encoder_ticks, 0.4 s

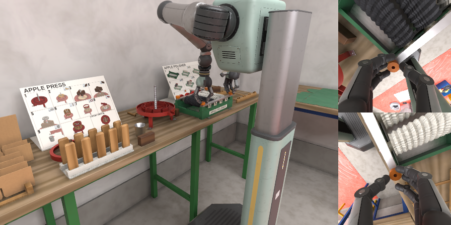R joints 93 86 -115 127 -73 -13 148, 330 -409 115, 0 0 -100, 95 -32 0, 26, tips 0 -20 145, 23 11 144, 0 24 147, -23 7 142. L joints 103 -14 -120 105 -55 4 -110, 336 -102 113, 0 0 -100, -74 -67 0, 26, tips 0 20 145, 23 -7 142, 0 -24 147, -23 -17 145. Torso joints 830. Base. Camera -423 928 499, 67 -66 -34, -70 -71 -1
3110,3025,741,3497,1222,1901,3732,26,0,-20,145,23,11,144,0,24,147,-23,7,142,3221,1886,681,3247,1424,2092,794,26,0,20,145,23,-7,142,0,-24,147,-23,-17,145,830,0,0,2048

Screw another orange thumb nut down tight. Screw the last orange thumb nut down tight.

3143,3015,784,3498,1161,1947,3756,39,0,-28,145,23,26,147,0,29,147,-23,24,147,3278,1910,745,3300,1390,2133,828,42,0,29,145,23,-25,146,0,-31,147,-23,-27,146,830,0,0,2048
